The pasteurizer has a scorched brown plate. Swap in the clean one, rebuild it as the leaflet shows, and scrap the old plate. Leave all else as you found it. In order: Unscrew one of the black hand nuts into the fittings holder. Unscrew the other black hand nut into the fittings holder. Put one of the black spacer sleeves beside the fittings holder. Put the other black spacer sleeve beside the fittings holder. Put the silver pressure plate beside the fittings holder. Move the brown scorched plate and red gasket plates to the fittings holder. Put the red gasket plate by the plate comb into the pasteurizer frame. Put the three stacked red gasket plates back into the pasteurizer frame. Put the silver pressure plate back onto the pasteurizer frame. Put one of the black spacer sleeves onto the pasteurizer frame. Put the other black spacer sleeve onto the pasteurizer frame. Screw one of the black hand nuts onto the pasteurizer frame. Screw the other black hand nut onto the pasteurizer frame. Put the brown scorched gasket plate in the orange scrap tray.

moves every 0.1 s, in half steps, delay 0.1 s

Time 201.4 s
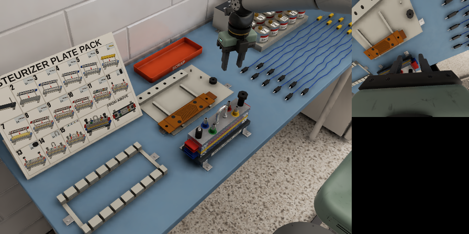C548 R551673467500600500590500544044e604579402

R483504555500394500500
R485508553500394500500
R485514553500394502500
R483522553500396502500
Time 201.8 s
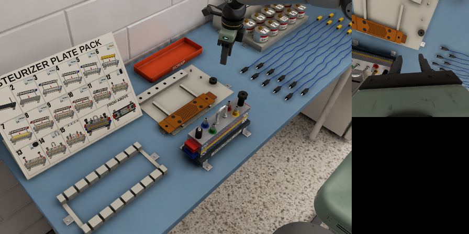C548 R547674479501600500529500596044e603584414

R485534553500396500500
R485556551502398500500e485544553
R485576547502406502500e483550551
R490594531500434502500
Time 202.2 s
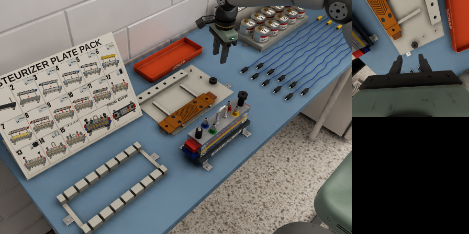C548 R544684491501600500452500588044e601592427

R495600518500464500500
R496580506500484500500
R500552502
R502524500
